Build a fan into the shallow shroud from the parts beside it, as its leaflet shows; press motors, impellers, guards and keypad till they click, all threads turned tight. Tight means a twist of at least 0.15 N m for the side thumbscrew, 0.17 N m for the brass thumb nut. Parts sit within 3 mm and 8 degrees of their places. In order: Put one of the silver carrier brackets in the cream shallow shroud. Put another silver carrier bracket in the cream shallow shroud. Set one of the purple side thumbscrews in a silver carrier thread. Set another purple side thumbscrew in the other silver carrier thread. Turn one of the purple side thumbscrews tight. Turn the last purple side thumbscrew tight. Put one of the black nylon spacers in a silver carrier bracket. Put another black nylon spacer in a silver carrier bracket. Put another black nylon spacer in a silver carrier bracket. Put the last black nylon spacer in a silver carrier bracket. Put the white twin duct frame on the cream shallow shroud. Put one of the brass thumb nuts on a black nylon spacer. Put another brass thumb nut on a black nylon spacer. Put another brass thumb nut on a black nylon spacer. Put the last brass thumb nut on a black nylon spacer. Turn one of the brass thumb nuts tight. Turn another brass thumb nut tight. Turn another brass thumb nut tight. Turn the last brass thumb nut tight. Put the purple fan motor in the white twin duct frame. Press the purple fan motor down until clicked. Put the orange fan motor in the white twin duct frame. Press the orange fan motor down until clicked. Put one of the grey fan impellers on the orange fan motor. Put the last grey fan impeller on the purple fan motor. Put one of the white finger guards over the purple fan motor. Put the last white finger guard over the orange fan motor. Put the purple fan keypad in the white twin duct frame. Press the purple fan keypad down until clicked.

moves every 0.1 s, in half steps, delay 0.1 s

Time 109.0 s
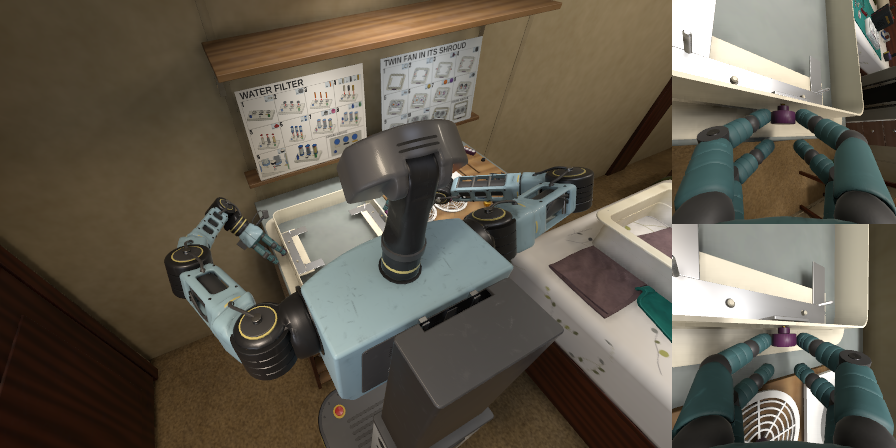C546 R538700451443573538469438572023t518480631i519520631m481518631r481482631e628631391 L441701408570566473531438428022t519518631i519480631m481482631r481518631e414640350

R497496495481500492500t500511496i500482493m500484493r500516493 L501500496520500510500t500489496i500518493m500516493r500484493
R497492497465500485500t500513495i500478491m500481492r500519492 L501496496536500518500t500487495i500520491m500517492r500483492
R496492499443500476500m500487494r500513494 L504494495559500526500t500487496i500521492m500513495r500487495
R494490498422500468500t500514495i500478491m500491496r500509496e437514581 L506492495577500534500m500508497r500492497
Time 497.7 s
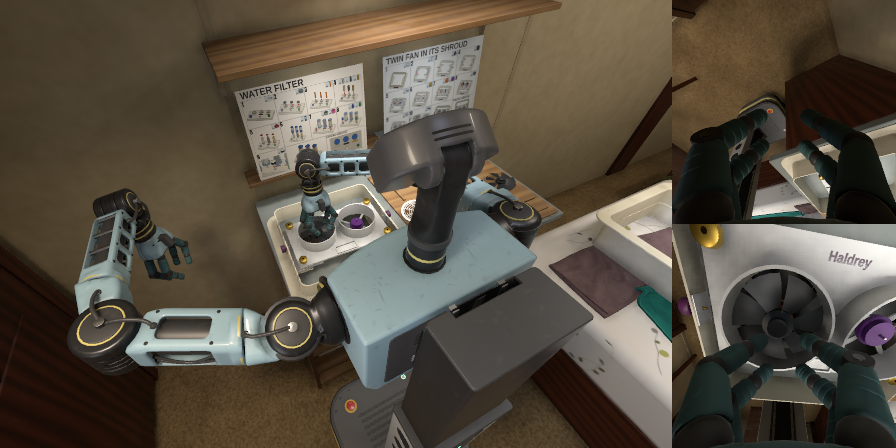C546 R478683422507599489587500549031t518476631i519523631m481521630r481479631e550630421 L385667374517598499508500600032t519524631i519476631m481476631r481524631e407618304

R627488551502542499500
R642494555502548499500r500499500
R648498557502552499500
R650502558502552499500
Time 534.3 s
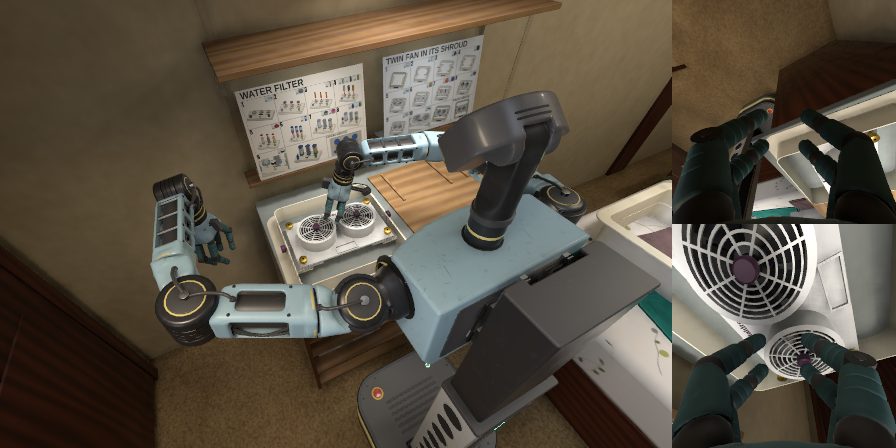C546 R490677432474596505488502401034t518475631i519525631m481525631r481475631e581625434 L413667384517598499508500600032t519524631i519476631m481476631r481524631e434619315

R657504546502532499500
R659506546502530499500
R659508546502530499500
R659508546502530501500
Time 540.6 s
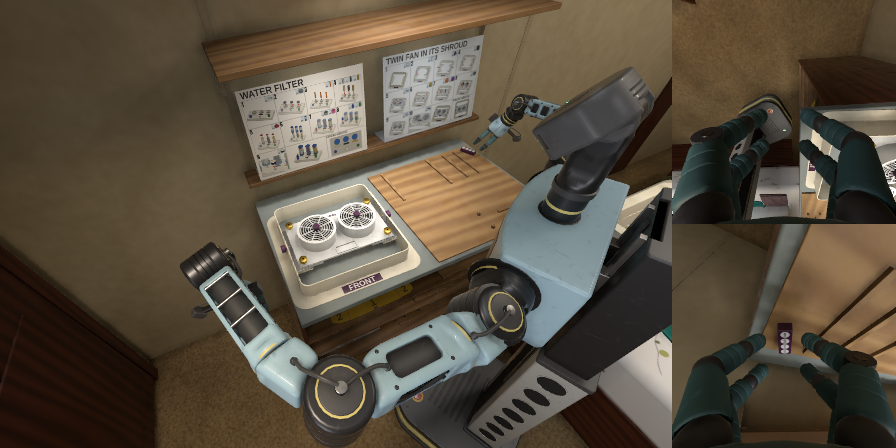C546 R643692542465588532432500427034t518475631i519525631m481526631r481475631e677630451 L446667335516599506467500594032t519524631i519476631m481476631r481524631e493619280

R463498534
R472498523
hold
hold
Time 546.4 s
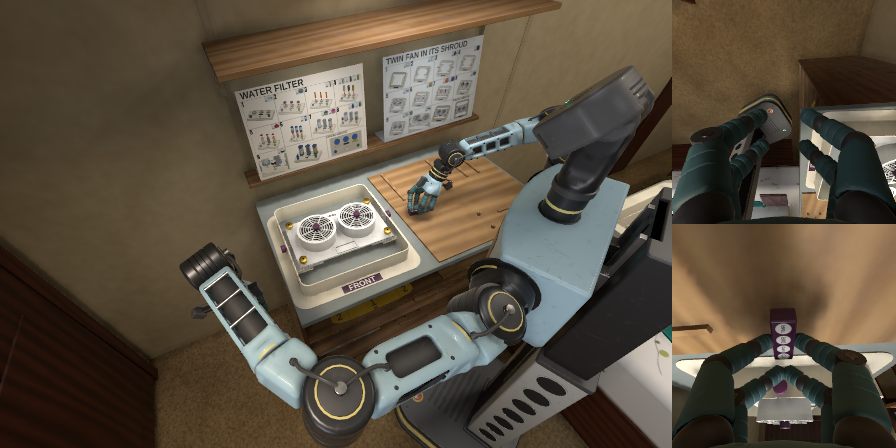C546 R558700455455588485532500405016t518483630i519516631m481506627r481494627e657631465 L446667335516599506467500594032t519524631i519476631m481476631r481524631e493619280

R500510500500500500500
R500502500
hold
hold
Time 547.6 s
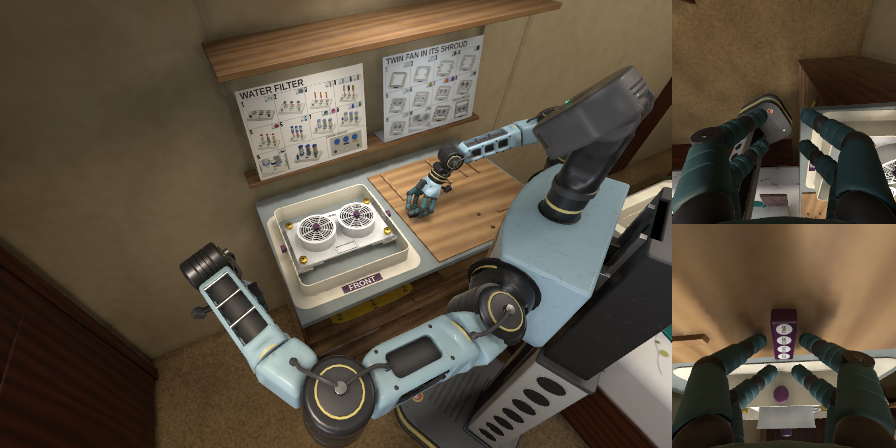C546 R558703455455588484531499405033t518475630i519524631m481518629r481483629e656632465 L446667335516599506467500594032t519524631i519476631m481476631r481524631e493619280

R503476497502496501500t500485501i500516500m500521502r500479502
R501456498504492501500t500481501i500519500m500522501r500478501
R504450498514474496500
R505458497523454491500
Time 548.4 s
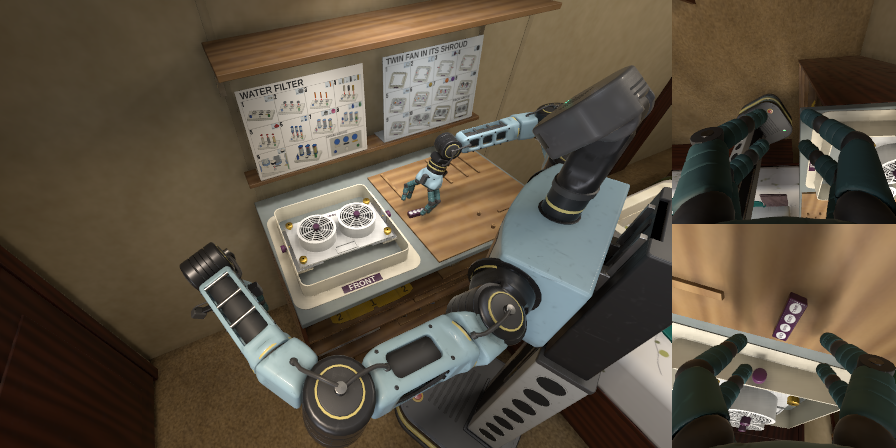C546 R559693454468594486568512428072t518455632i519544631m481544631r481456631e653629466 L446667335516599506467500594032t519524631i519476631m481476631r481524631e493619280

R508490491530396481500e442486516
R508492491525396480500e441486513
R509494492518402479500e443488511
R509496492514408481500e445488508
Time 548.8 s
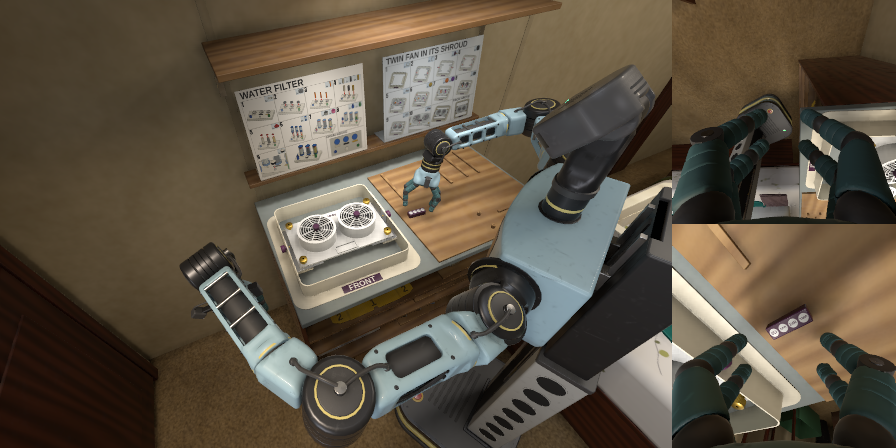C546 R560692453487599489598511482073t518455631i519544631m481544631r481456631e644627469 L446667335516599506467500594032t519524631i519476631m481476631r481524631e493619280

R508496494509422484500e455494506
R509500492506438487500e465498504
R507500495502462491500e475498502
hold
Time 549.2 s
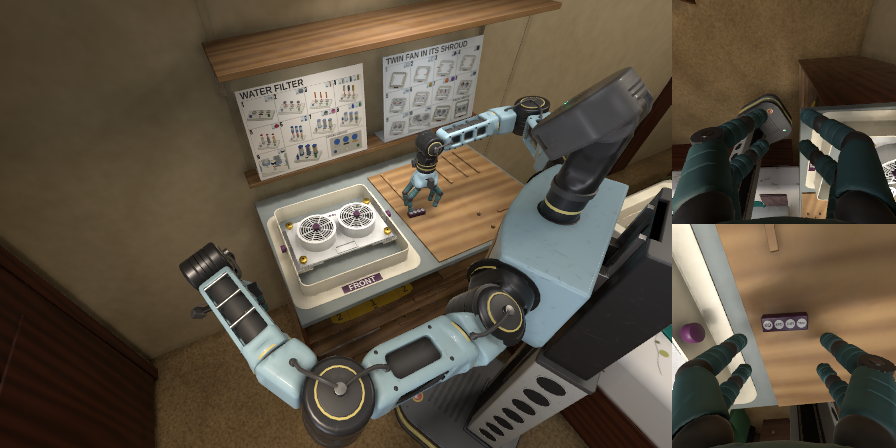C546 R562691452501600492596501527073t518455631i519544631m481544631r481456631e637625470 L446667335516599506467500594032t519524631i519476631m481476631r481524631e493619280

hold
hold
hold
R501516498
R501534498500502500500
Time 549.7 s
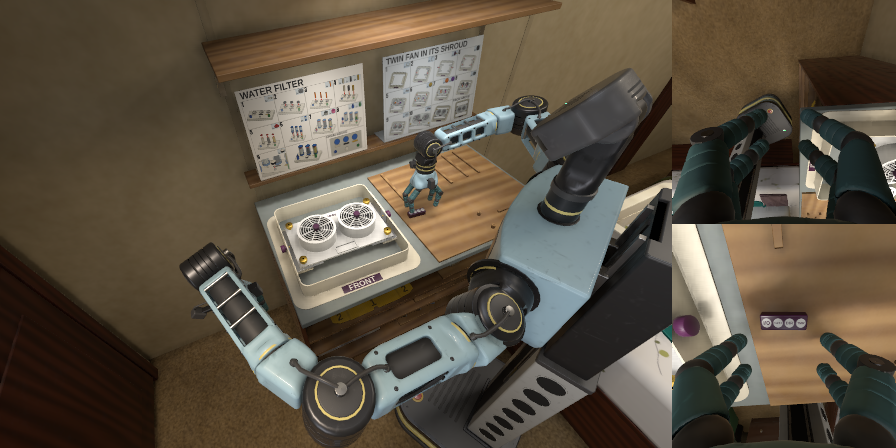C546 R562692452503600492595500531073t518455631i519544631m481544631r481456631e635625470 L446667335516599506467500594032t519524631i519476631m481476631r481524631e493620280

R501552498
R503556500500504500500t500505500i500495500m500494500r500505500
R503552500t500510500m500490500
R504540498m500495500r500505500
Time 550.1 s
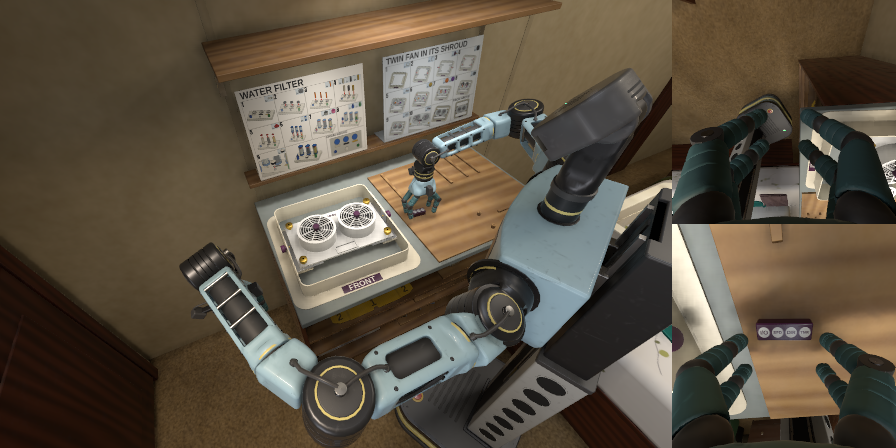C546 R562700452503600491595499530068t518458632i519542631m481542631r481458631e634628470 L446667335516599506467500594032t519524631i519476631m481476631r481524631e493620280

R503524500t500504500i500495500m500495500r500505500
Rt500499500i500500499m500497500r500505500
Rt500502500i500497500r500503500
Rt500508499i500489499m500490499r500509499
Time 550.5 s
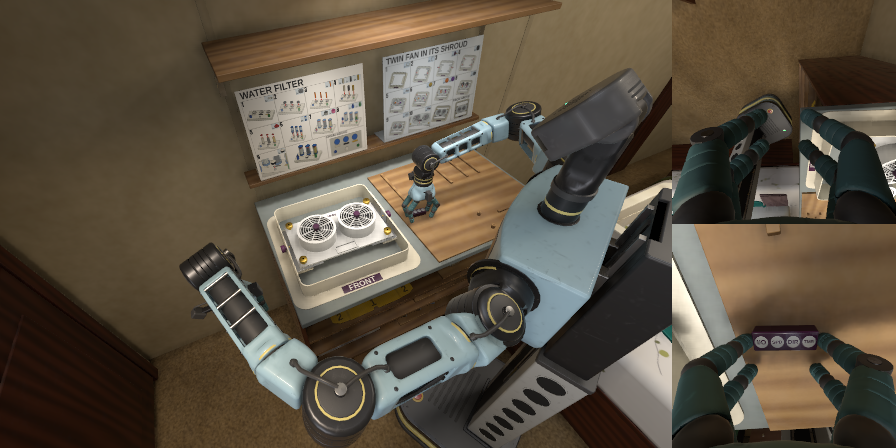C546 R562704452503600492596500529062t518462632i519541631m481536631r481463631e633630470 L446667335516599506467500594032t519524631i519476631m481476631r481524631e493620280

Rt500514498i500481498m500483497r500516498
Rt500515497i500478497m500482496r500518497
R504488498t500516497i500477496m500486496r500515497
R510470495t500512498i500481498m500497499r500503499
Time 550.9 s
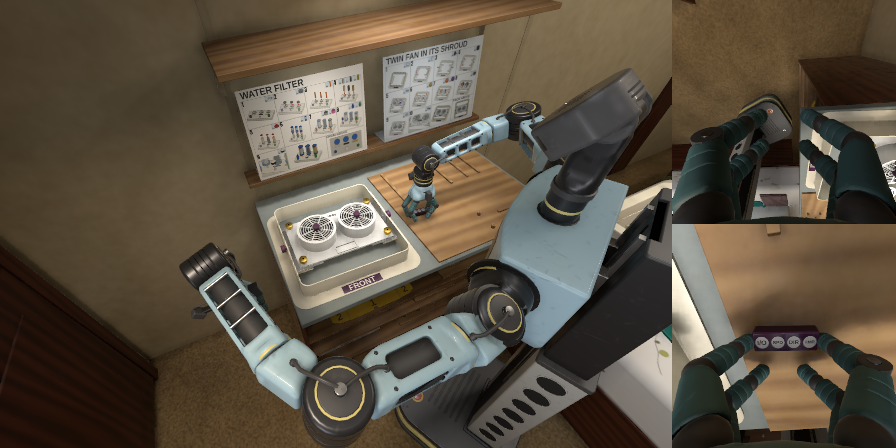C546 R562704452503600492596500529058t518465631i519539631m481520629r481479629e633630470 L446667335516598506467500594032t519524631i519476631m481476631r481524631e493620280

R507450482t500509499i500485499m500505502r500495501
R501438462500498500500t500507499i500488499m500509502r500491502
R479436439t500506500i500490500m500509503r500491502
R447442420500496500500t500505499i500491499m500507501r500493501
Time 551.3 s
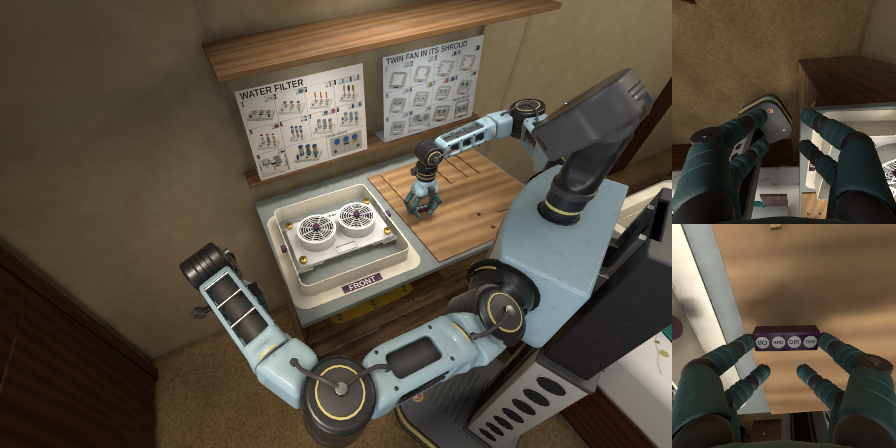C546 R563696448502600492596500530059t518465631i519540631m481523629r481476630e635628470 L446667335516599506467500594032t519524631i519476631m481476631r481524631e493620280

R417452410500496500500t500505500i500492500m500505501r500494501e386476494
R395464407500496500500t500504500m500504501e367480486
R384474408499496502500i500493500r500497500e356480471
R377482410499496502500m500502500r500497500e357492458
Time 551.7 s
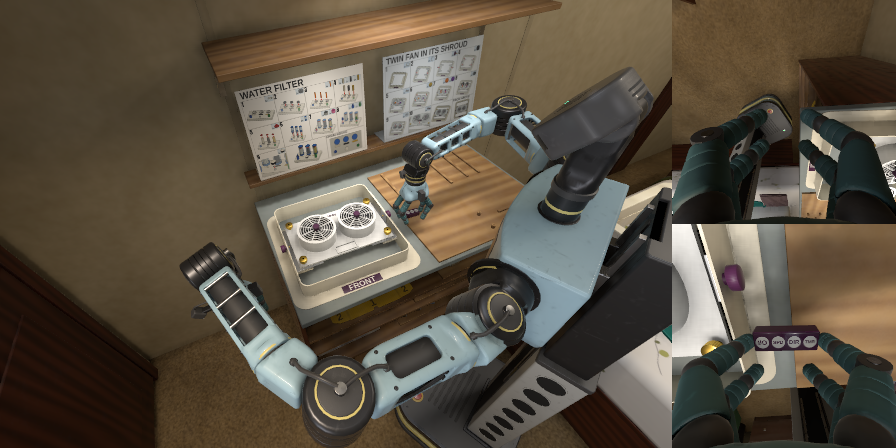C546 R549688433503600493595499532060t518464631i519540631m481529631r481469631e619624469 L445667335516599506467500594032t519524631i519476631m481476631r481524631e493619280

R373486414499496502500r500498500e360500445
R371490420499496502500t500506499i500490499m500498499r500502499e366502432
R367494428500496503500t500509499i500486499m500494499r500506499
R365498433t500510499i500484498m500492499r500508499
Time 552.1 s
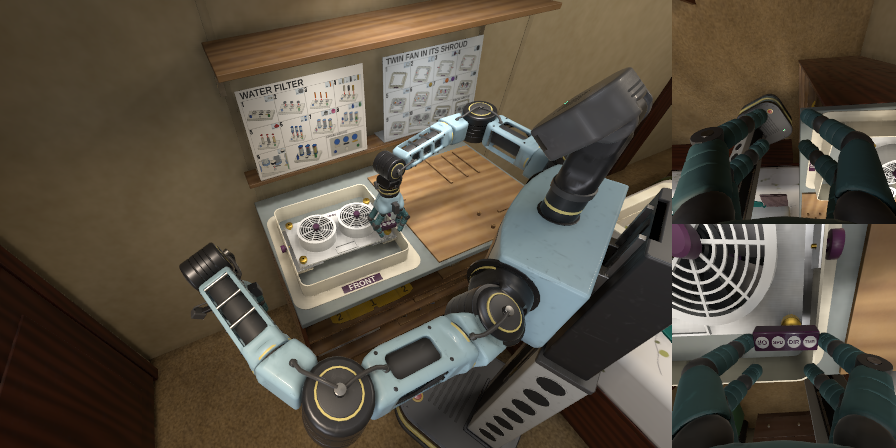C546 R527686419504600492594499534060t518464631i519540631m481529631r481469630e595623461 L445667335516599506467500594032t519524631i519476631m481476631r481524631e493619280

R368500444499496504500t500509499i500486499m500495499r500505500
R379504459t500507499i500488499m500501500r500500501
R402512476t500506500i500490500m500504501r500496501
R431522491t500505500i500491500m500505501
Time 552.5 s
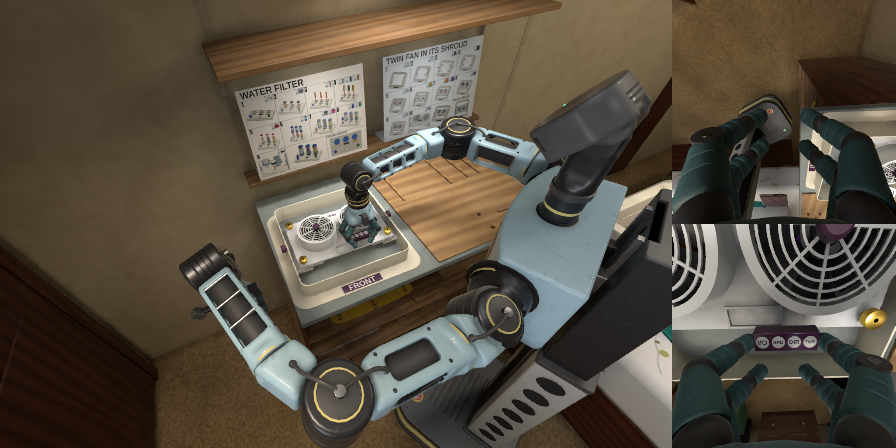C546 R505686409504600492593499536059t518465631i519540631m481524630r481473630e576625444 L445667335516599506467500594032t519524631i519476631m481476631r481524631e493620280

R462524499t500504500i500492500m500504501r500496500
R483518504i500493499m500504500r500496500
hold
R503502503502500501500
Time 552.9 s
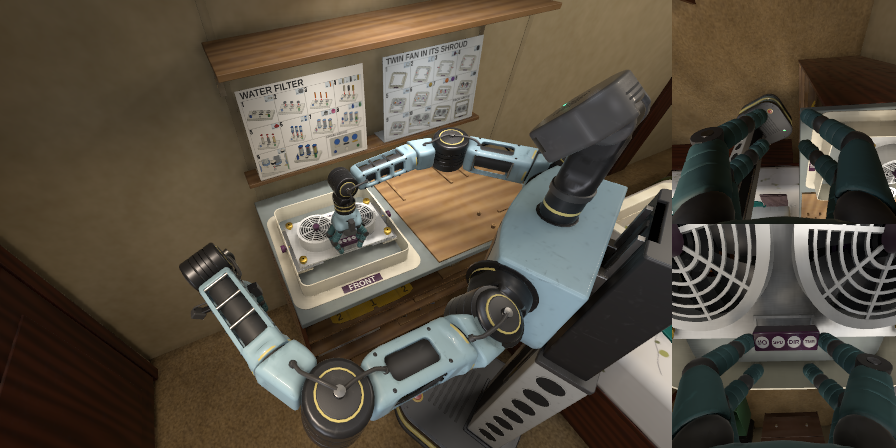C546 R498690409503600491593500536060t518464631i519540631m481529631r481469631e570628435 L445667335516599506467500594032t519524631i519476631m481476631r481524631e493620280

Rt500505500i500491500m500499500r500501500
Rt500508499i500487499m500495499r500505499
Rt500509499i500486499m500494499r500506499
Rt500508499i500487499
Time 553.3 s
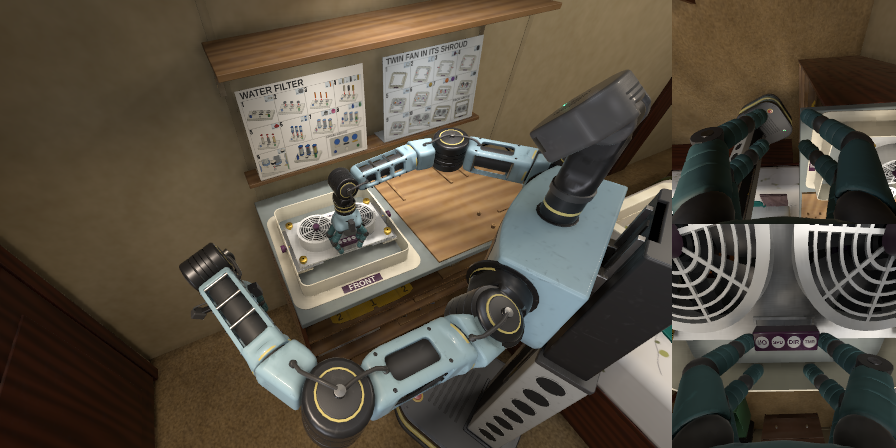C546 R498690409503600492593500536059t518465631i519540631m481528630r481470630e570628435 L445667335516598506467500594032t519524631i519476631m481476631r481524631e493620280

Rt500506499i500489499m500500501r500500501
Ri500491500m500503501r500497501
Rt500505500i500492500m500504501r500496501
Rt500504500r500496500
Ri500493500m500503500
hold
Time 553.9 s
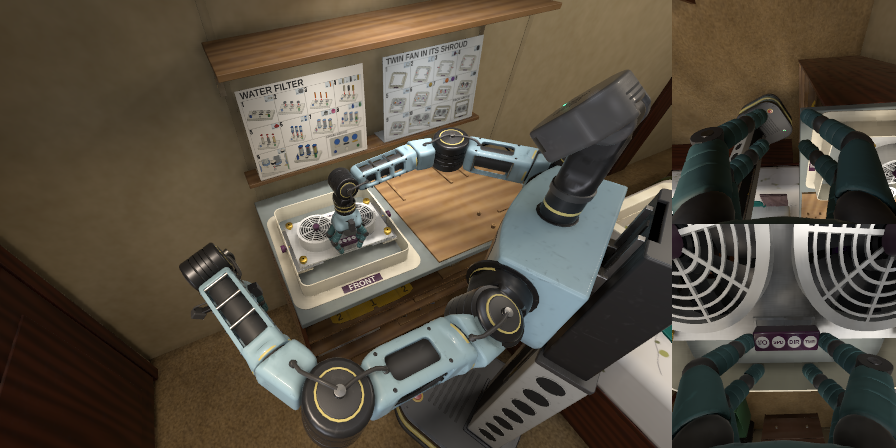C546 R498690409503600492593500536060t518464631i519540631m481528631r481470631e570628435 L445667335516598506467500594032t519524631i519476631m481476631r481524631e493620280

Rm500502500r500498500
R503500500t500507499i500488499m500497499r500503499
R501510498t500508499i500486499m500494499r500506499
R498520499503500500500t500509499i500484498m500493499r500507499
R500524500t500508499i500487499m500497500r500503500
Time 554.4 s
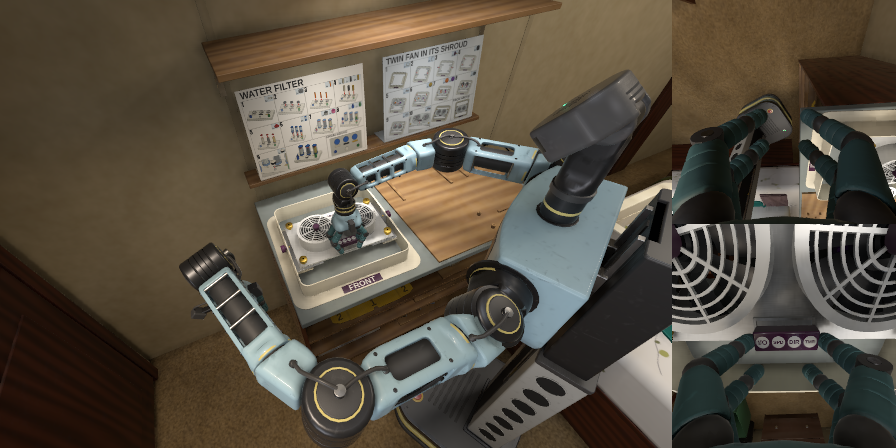C546 R498691409503600492593500536059t518465631i519540631m481527630r481471630e570628435 L445667335516598506467500594032t519524631i519476631m481476631r481524631e493620280

R500518500t500506499i500489499m500501500r500499500
R503510500i500491500m500504501r500496501
Rt500505500i500492500m500504501r500496501
Ri500493500m500504501r500496501
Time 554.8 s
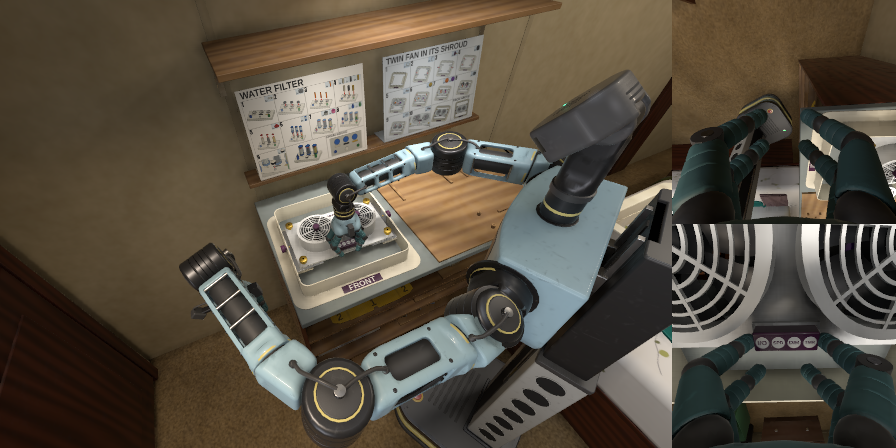C546 R497694409503600493593499536060t518465631i519540631m481527630r481471630e569630433 L445667335516598506467500594032t519524631i519476631m481476631r481524631e493620280

Rt500504500
Ri500493500m500502500r500497500
Ri500494500m500502500
Rt500502500i500497500m500501500r500499500
R503502500500504500500t500501500i500499500m500499500r500501500
Rt500498500i500502500m500501500r500499500
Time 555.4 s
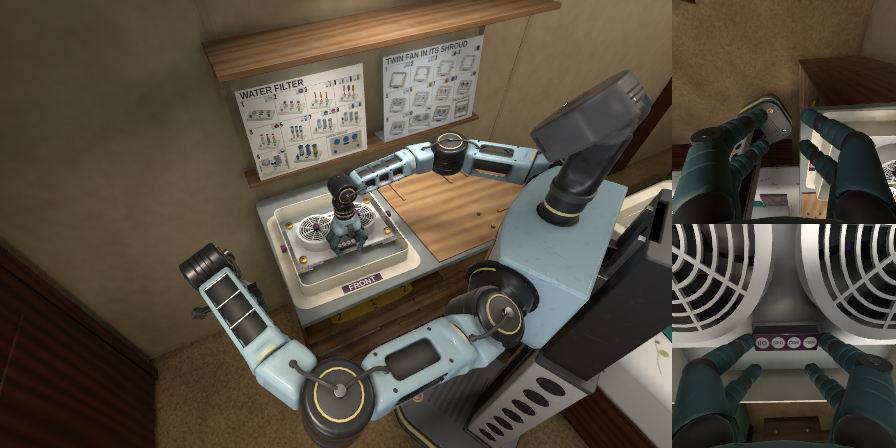C546 R497694409503600493593499536061t518464631i519541631m481530631r481467631e569630433 L445667335516598506467500594032t519524631i519476631m481476631r481524631e493620280

R504500501500500500500t500496500i500504500m500504500r500497500
Rt500490500i500510500m500514500r500488500
R504498501500500500500t500492500i500508500
Rt500496500i500502500m500510500
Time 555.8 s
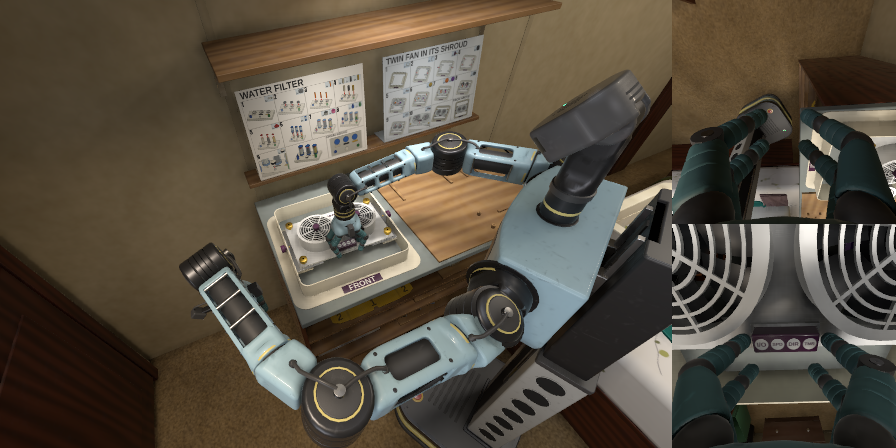C546 R497694409503600493593499535074t518457632i519547631m481537631r481461631e569630434 L445667335516598506467500594032t519524631i519476631m481476631r481524631e493620280

R503498500499500502500i500496500
R504494498499498502500
R506484500
R507478501t501510500i500490500m500488500r500512500
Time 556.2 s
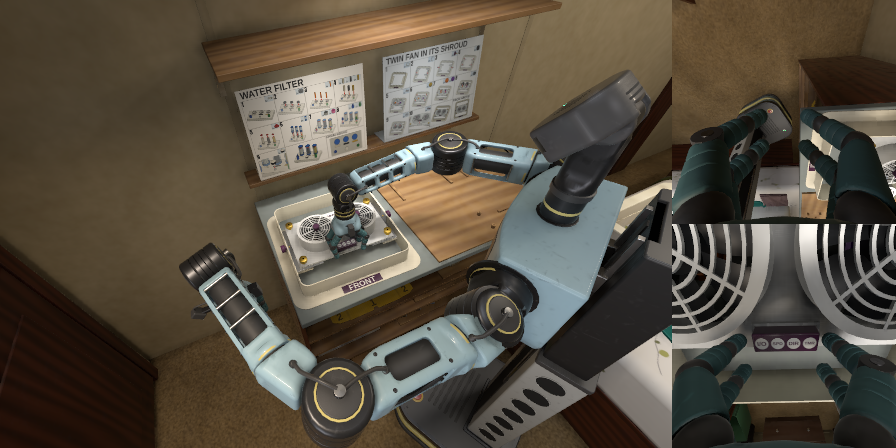C546 R497694409503600493593500536074t518455632i519545631m481544631r481456631e569630434 L445667335516598506467500594032t519524631i519476631m481476631r481524631e493620280

R507476501i500489500
Rt500510500i500489500m500489500r500512500
R504490501500502500500t500510500i500489500m500495500r500505500
Rt500505500i500495500m500495500r500505500
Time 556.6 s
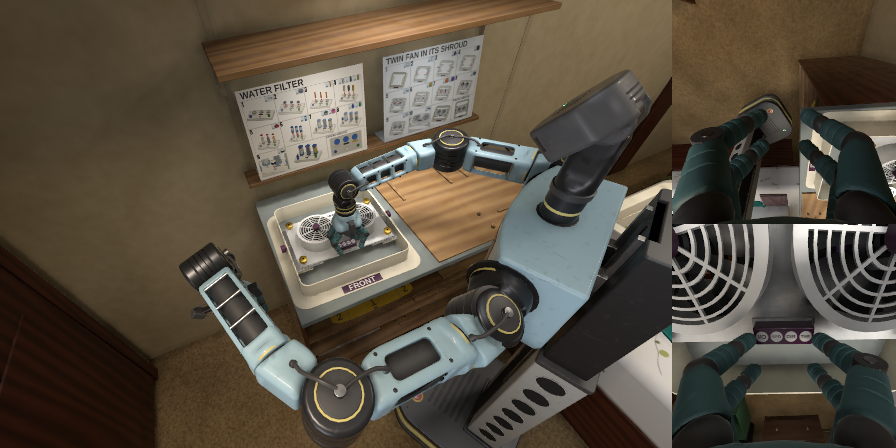C546 R498691409503600493593500536053t519466632i519535631m481533631r481467631e570628435 L446667335516598506467500594032t519524631i519476631m481476631r481524631e493620280

R503498500500500500500t500505500i500495500m500496500r500504500
Rt500504499i500494499m500493499r500507499
R503498500500502500500t500502500i500498500m500499500r500501500
Rt500501499m500499500r500501500
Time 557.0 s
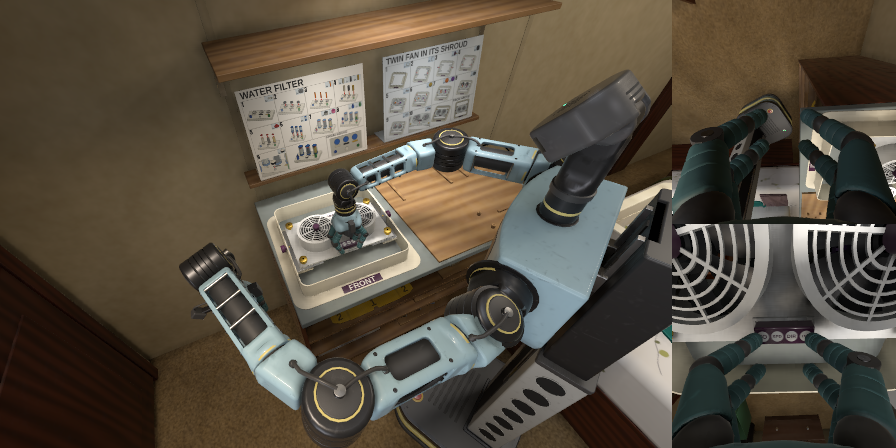C546 R498691409503600493593500536040t519471631i519528631m481528631r481473631e570628435 L445667335516598506467500594032t519524631i519476631m481476631r481524631e493620280

R504498501500500500500i500501500m500501500r500499500
R504500501500496500500
R504504501t500502500
R503508500
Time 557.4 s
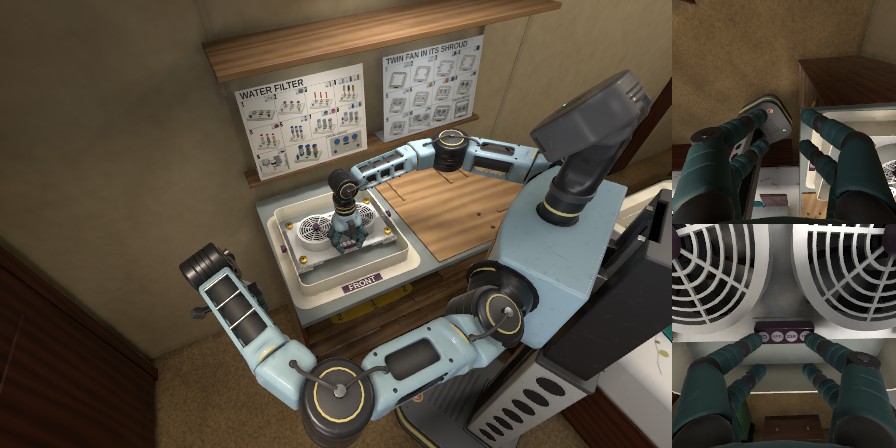C546 R498690409503600493593499536041t519471631i519528631m481528631r481472631e570628435 L445667335516598506467500594032t519524631i519476631m481476631r481524631e493620280

R503512500
R503516500
R504520501
R504526501t500503500
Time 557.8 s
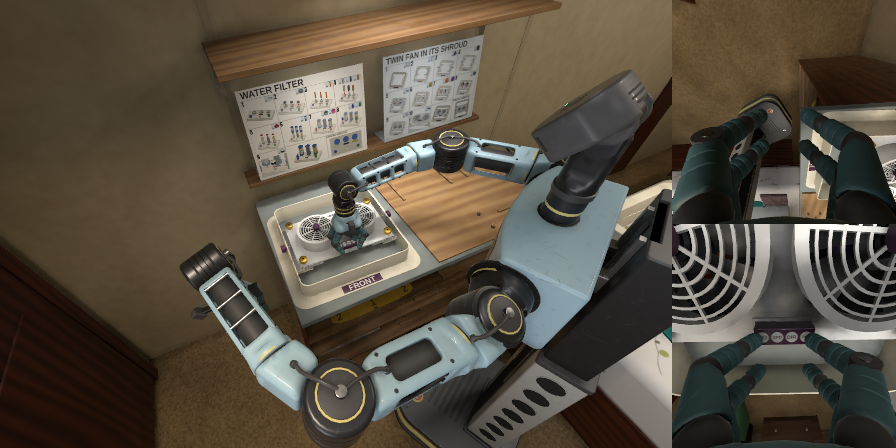C546 R498691409503600494593499536041t519471631i519528630m481528631r481472631e569628434 L446667335516599506467500594032t519524631i519476631m481476631r481524631e493620280

R503530500
R502530501i500500502
Rt500504499i500500503
hold
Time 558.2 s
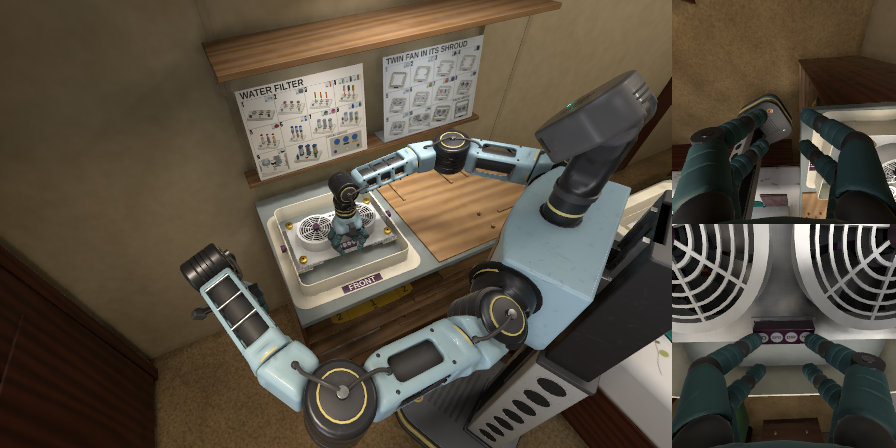C546 R498692408503600495593499536041t519471631i519528629m481528631r481472631e569629433 L446667334516599506467500594032t519524631i519476631m481476631r481524631e493620280

Rm500498500r500502500
Rt500507499i500493501m500490498r500510498
Rt500512497i500485498m500483495r500517495
Rt500515496i500481496m500481494r500518494
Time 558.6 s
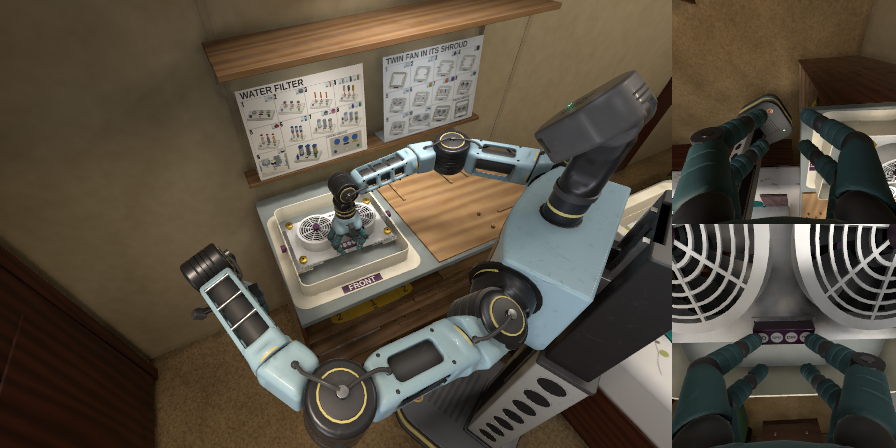C546 R498692408504600496593498536041t519471631i519528629m481523630r481477630e569629433 L446667334516599506467500594032t519524631i519476631m481476631r481524631e493620280

R502530504t500512497i500485498m500491497r500509497
R502532504t500509499i500489500m500502501r500498501
Rt500507499i500492501m500508503r500492503
Rt500506500i500495501m500509503r500490503
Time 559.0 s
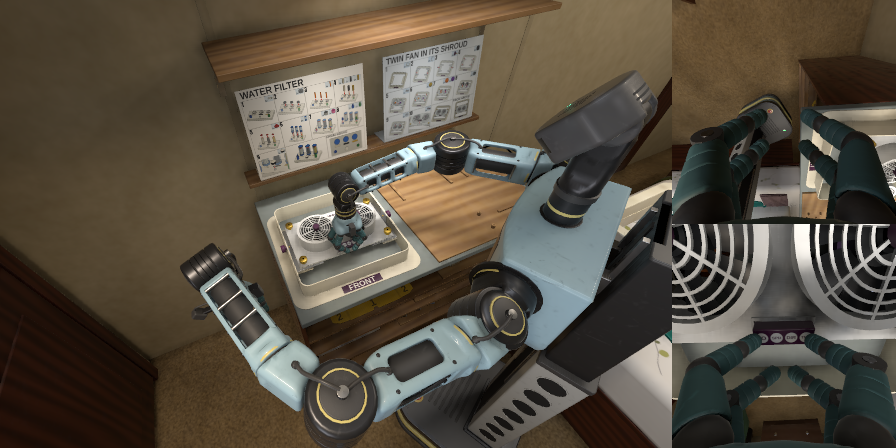C546 R498692408503600496593498536041t518470630i519528628m481513627r481487627e569629433 L446667334516599506467500594032t519524631i519476631m481476631r481524631e493620280

R500532506t500505500i500497502m500508502r500492502
Rt500504500i500498502m500506502r500494502
Rm500505501r500496501
Rt500506500i500495502m500499500r500501500
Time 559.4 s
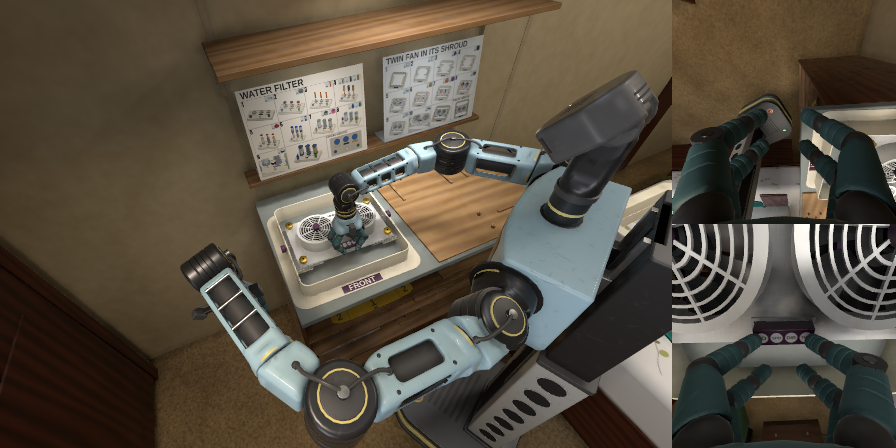C546 R498692408503600496593499536042t518470630i519528628m481523630r481477630e569629433 L446667334516599506467500594032t519524631i519476631m481476631r481524631e493620280

Rt500507499i500492501m500496499r500505499
R500536506t500509499i500490500m500493498r500507498
Ri500491501m500495499r500505499
Rt500507499i500493501m500499500r500501500
Rt500505500i500495502m500503501r500496501
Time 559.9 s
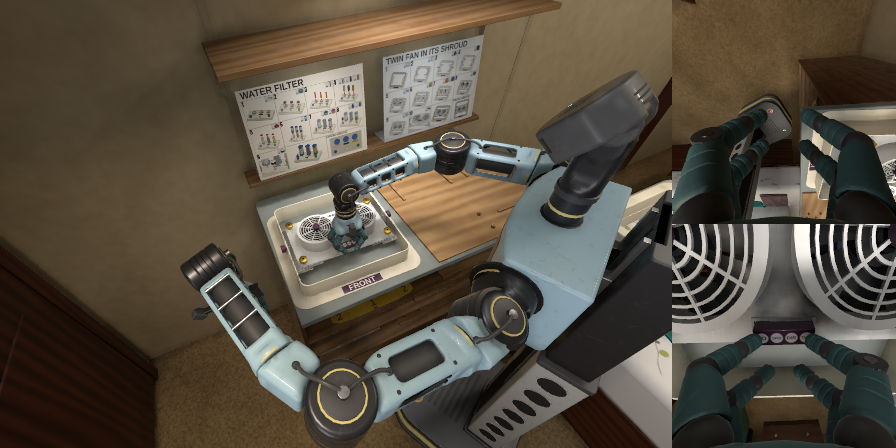C546 R498692408503600496593499536041t518471630i519528628m481517629r481483629e569629433 L446667334516599506467499594032t519524631i519476631m481476631r481524631e493620280

Rt500504500i500496502m500505501r500494501
Ri500498502m500506501r500494501
Rt500503501i500498503m500505501r500495501
Rt500505500i500495502m500499500r500501500
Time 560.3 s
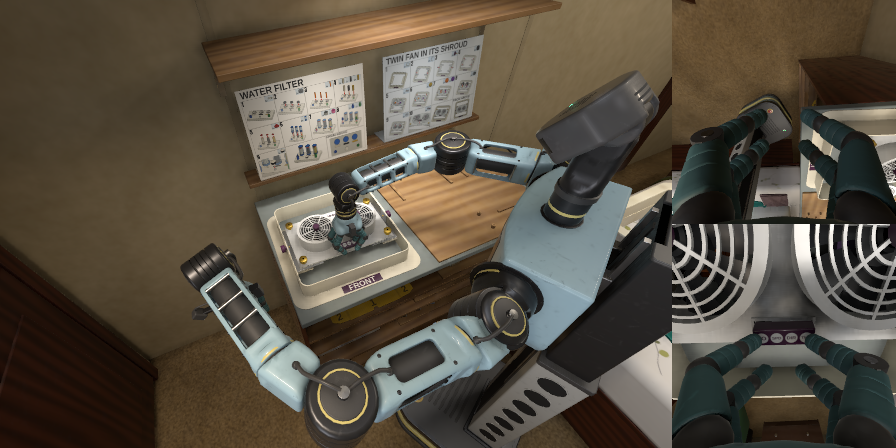C546 R498692408503600496593499536042t518470630i519528628m481521630r481479630e569629433 L446667334516599506467499594032t519524631i519476631m481476631r481524631e493620280

R502524507t500509499i500490501m500493498r500507498
R503512505t500510498i500488500m500491497r500509497
R502502504t500504500i500494502m500500499r500501500
R502492504t500493501i500507503m500517503r500484503
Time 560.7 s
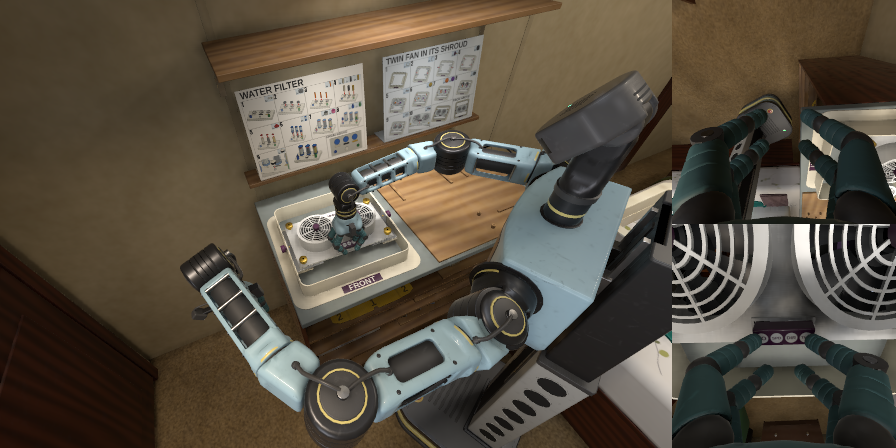C546 R498692408503600496593499536041t518470630i519528628m481518629r481482629e569629433 L446667334516599506467500594032t519524631i519476631m481476631r481524631e493620280

R503492503496500502500t500486501i500515503m500527503r500473503
R506496500502500504500t500484501i500518502m500524502r500476502
R505498497506500505500t500489500i500516501r500485500
R505498497509500505500t500496499i500507499
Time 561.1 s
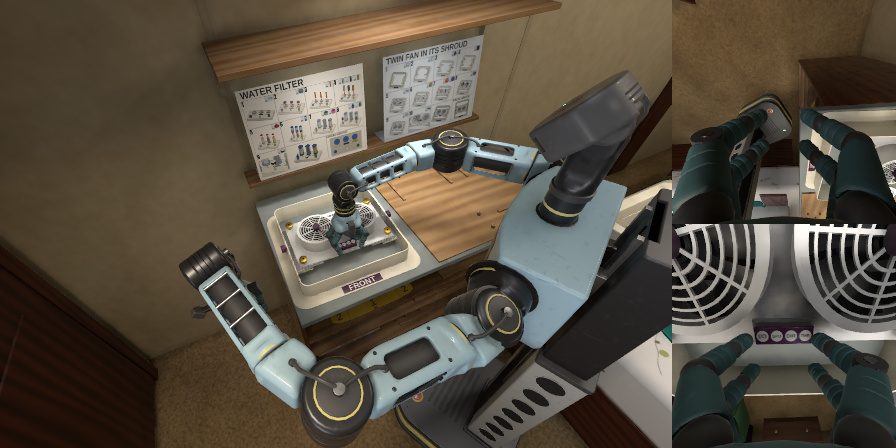C546 R498691409503600495593499536064t518459632i519539632m481538632r481462632e570628435 L445667335516598506467500594032t519524631i519476631m481476631r481524631e493620280

R505498497512500505500t500500499i500501499
R505500497512498505500
R504500498512498505500i500499500
R505500497512500505500
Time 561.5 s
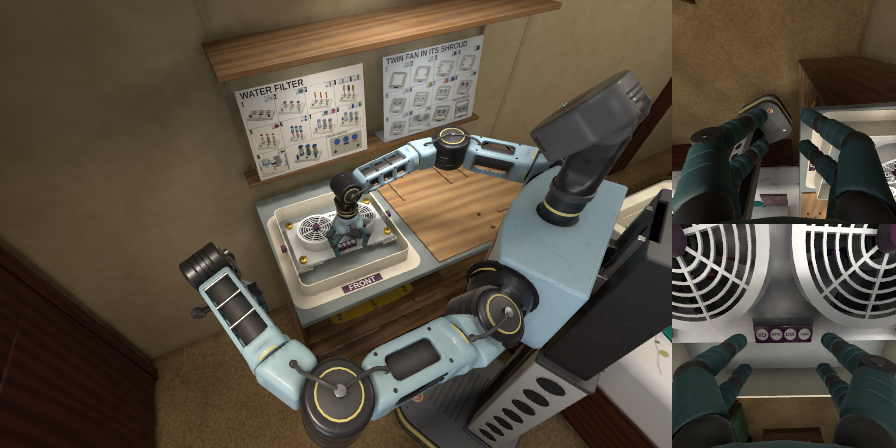C546 R498691409500600501593500536073t518455631i519545631m481545631r481456631e570626435 L445667335516598506467500594032t519524631i519476631m481476631r481524631e493620280

R504498498510500504500
R505500497510500504500
hold
R503500500506500502500
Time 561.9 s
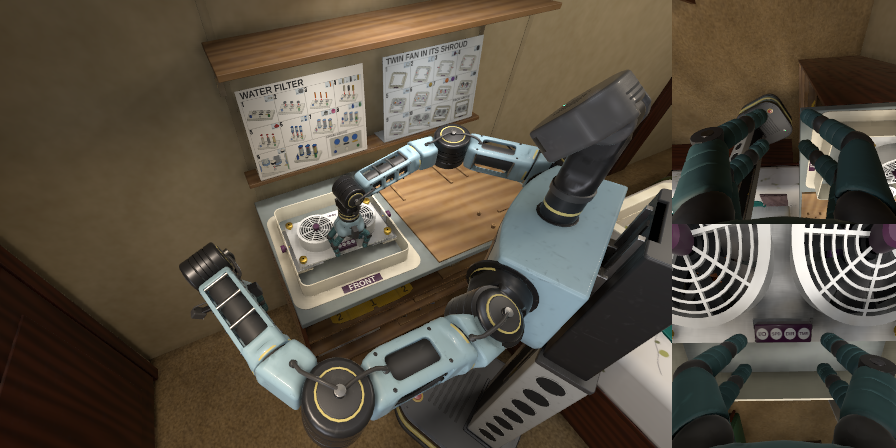C546 R498691408498600508593499536073t518456631i519544631m481545631r481456631e570625435 L445667335516598506467500594032t519524631i519476631m481476631r481524631e493620280

hold
hold
hold
R503498500496500499500t500507500i500494500m500495500r500505500
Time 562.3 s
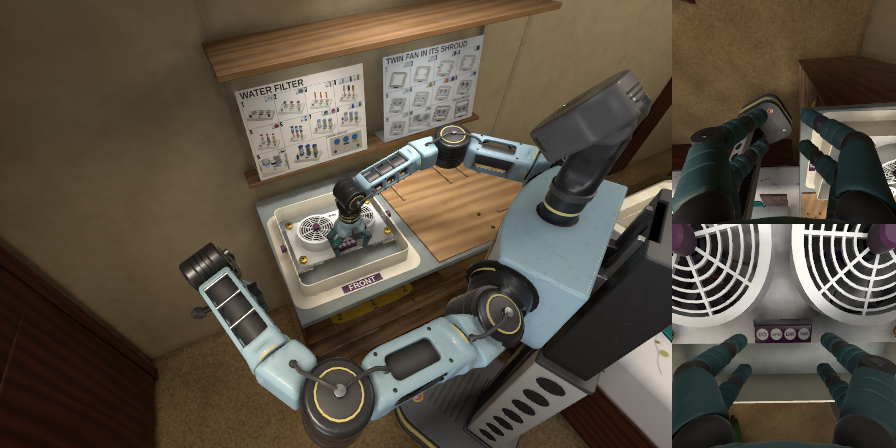C546 R498691408497599510593499536073t518456631i519544631m481545631r481456631e570625434 L445667335516598506467500594032t519524631i519476631m481476631r481524631e493620280

R503498500493500499500t500513500i500488500m500489500r500512500
R503500503490500496500t500513500i500488500m500489500
R503500503490500496500t500507500i500488500m500489500r500512500
R503500503490500496500t500505500i500495500m500495500r500505500
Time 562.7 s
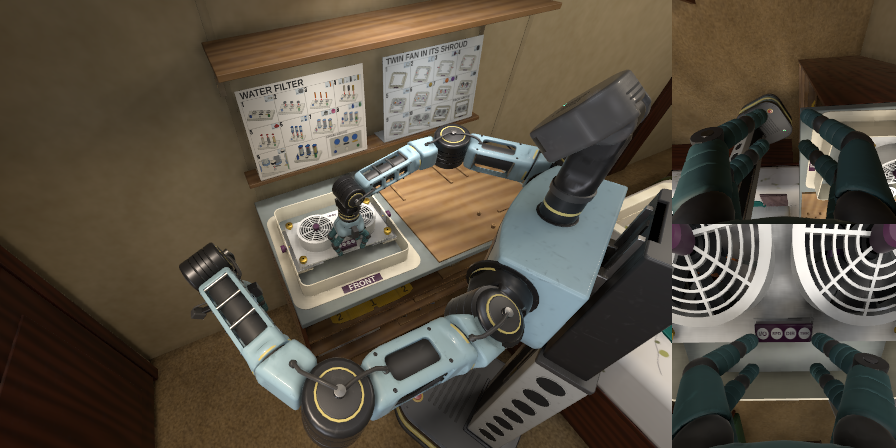C546 R498691408498600506593500536050t518468631i519534631m481535631r481465631e570625435 L445667335516598506467500594032t519524631i519476631m481476631r481524631e493620280

R502498501490500496500i500495500m500495500r500505500
R502498501490500496500i500496499m500496499r500504499
R502498504490500496500t500506499i500489498m500489498r500511498
R502500504491500498500t500503500i500496499m500495499r500505499
